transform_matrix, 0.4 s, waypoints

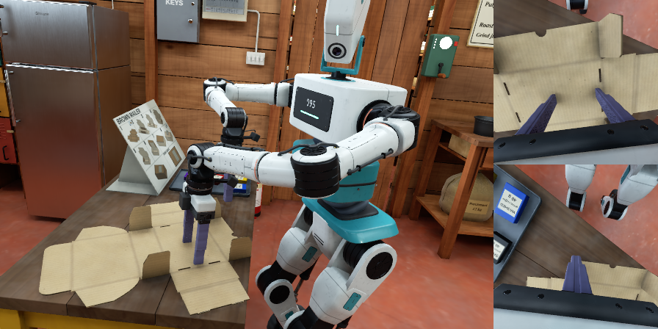R 352 -80 67, 1 0 -100, -7 100 0, 0. L 503 95 15, 7 1 -100, -8 100 0, 92. Base. Camera 681 859 541, -36 -87 -34, -93 35 8
right matrix: -0.997 -0.071 0.005 0.352 -0.071 0.997 0.002 -0.080 -0.005 0.002 -1.000 0.067; gripper: 0.000
left matrix: -0.994 -0.080 0.073 0.503 -0.080 0.997 0.006 0.095 -0.073 0.000 -0.997 0.015; gripper: 0.092
base: 0.000 0.000 0.000

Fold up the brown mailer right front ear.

right matrix: -0.997 -0.080 -0.004 0.357 -0.080 0.997 0.002 -0.080 0.003 0.002 -1.000 0.048
left matrix: -0.994 -0.080 0.076 0.503 -0.080 0.997 0.006 0.096 -0.076 0.000 -0.997 0.000
